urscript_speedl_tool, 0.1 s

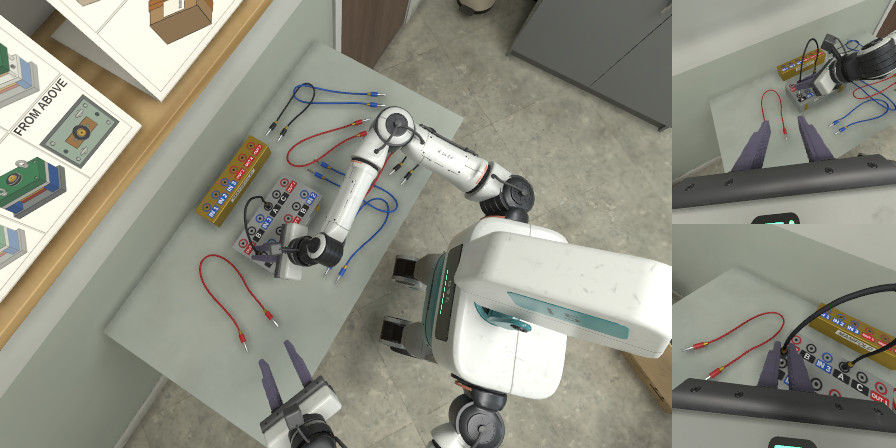R -208 941 138, -71 70 8, 11 0 99, 13. L -121 768 -99, -42 71 57, 80 0 60, 50. Base. Camera 1085, 0 97 22, 100 0 0

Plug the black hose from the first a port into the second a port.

speedl(in_tool([-0.041, 0.009, 0.034, 0.00, 0.00, 0.00]), a=5) # right
rq_move(255) # right
speedl(in_tool([0.000, 0.000, 0.000, 0.00, 0.00, 0.00]), a=5) # left
rq_move(155) # left
set_base([0.000, 0.000, 0.00])
